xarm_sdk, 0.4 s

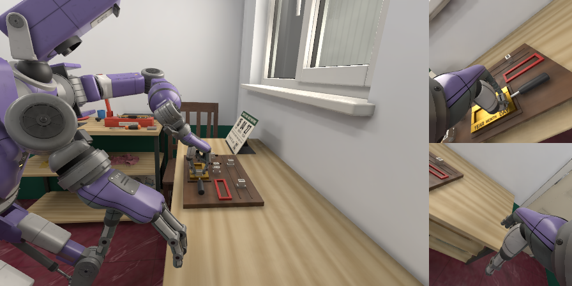R 440 -310 108, 0 0 -100, 100 0 0, 96, tips 15 -12 123, 21 106 124, 4 106 125, -13 107 122. L 529 130 51, 0 0 -100, -100 -9 0, 8, tips 15 -30 124, 16 -62 125, 7 -44 64, -10 -42 58. Camera 528 -614 372, 7 96 -28, 100 -6 4
right.set_servo_cartesian([439.7, -309.9, 107.7, -179.8, 0.0, 90.0])
right.set_gripper_position(850)
right.move_thumb(15.0, -12.0, 123.1)
right.move_index(21.1, 105.7, 124.2)
right.move_middle(4.0, 106.3, 125.3)
right.move_ring(-12.5, 106.7, 121.6)
left.set_servo_cartesian([529.4, 129.9, 50.7, 180.0, 0.1, -85.0])
left.set_gripper_position(69)
left.move_thumb(15.0, -30.4, 124.0)
left.move_index(15.5, -62.4, 125.1)
left.move_middle(6.6, -44.1, 64.0)
left.move_ring(-10.1, -42.1, 57.6)

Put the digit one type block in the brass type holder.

left.set_servo_cartesian([529.4, 129.9, 50.4, 180.0, 0.2, -85.0])
left.set_gripper_position(113)
left.move_thumb(14.9, -26.9, 124.1)
left.move_index(15.4, -66.0, 125.3)
left.move_ring(-10.0, -41.4, 58.3)
